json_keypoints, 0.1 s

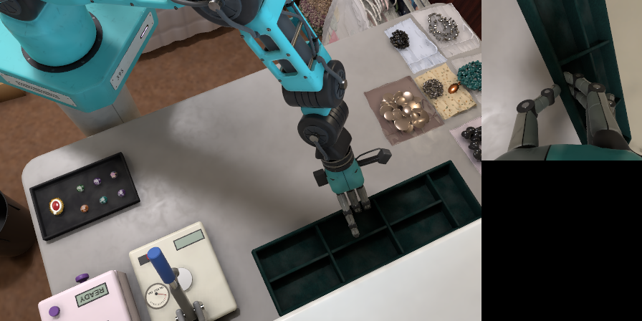R 691 -75 79, 55 -27 -79, 34 -79 51, 3, tips 0 -9 120, 19 7 122, 0 9 123, -19 72 120. Camera 538 -351 865, -12 33 -93, 94 35 0
{"arm": {"points": [624.8, -42.6, 174.1, 687.0, -66.1, 73.5, 694.8, -84.2, 85.2], "thumb": [0.0, -8.7, 120.2], "index": [19.3, 6.7, 122.3], "middle": [0.0, 9.0, 123.3], "ring": [-19.3, 71.6, 119.5]}}

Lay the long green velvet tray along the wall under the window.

{"arm": {"points": [656.6, -65.5, 159.7, 720.3, -90.7, 60.7, 727.0, -106.4, 71.0], "thumb": [0.0, 18.9, 100.2], "index": [19.3, -15.4, 109.1], "middle": [0.0, -18.7, 106.2], "ring": [-19.3, 71.5, 119.6]}}
